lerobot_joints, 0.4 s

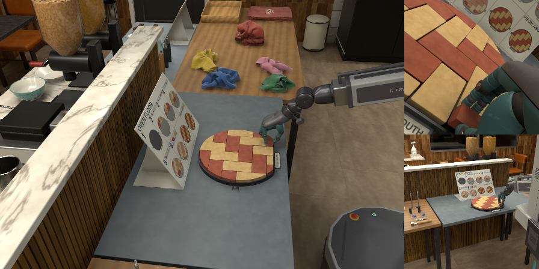R joints -8 73 27 5 -36 -7, 634 112 850, 0 0 -100, 98 22 0, 19, tips 15 29 122, 24 63 123, 6 64 123, -8 28 65, -17 31 57. Torso joints 700. Base. Camera 446 1302 1745, 31 -75 -59, -93 -37 -2
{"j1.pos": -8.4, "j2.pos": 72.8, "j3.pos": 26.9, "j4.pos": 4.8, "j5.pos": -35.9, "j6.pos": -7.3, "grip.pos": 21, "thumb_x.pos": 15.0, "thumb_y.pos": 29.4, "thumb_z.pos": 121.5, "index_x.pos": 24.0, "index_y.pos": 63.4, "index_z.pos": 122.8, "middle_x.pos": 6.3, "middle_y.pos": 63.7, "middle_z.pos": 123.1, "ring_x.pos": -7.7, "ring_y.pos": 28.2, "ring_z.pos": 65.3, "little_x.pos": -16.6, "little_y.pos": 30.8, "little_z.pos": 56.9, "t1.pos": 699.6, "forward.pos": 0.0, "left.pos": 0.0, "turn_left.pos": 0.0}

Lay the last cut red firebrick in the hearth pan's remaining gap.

{"j1.pos": -8.4, "j2.pos": 72.1, "j3.pos": 28.5, "j4.pos": 4.9, "j5.pos": -35.1, "j6.pos": -7.4, "grip.pos": 5, "thumb_x.pos": 18.0, "thumb_y.pos": 52.3, "thumb_z.pos": 112.0, "index_x.pos": 21.8, "index_y.pos": 50.6, "index_z.pos": 119.1, "middle_x.pos": 5.3, "middle_y.pos": 51.5, "middle_z.pos": 117.2, "ring_x.pos": -7.9, "ring_y.pos": 28.2, "ring_z.pos": 63.9, "little_x.pos": -16.1, "little_y.pos": 30.9, "little_z.pos": 57.7, "t1.pos": 699.6, "forward.pos": 0.0, "left.pos": 0.0, "turn_left.pos": 0.0}
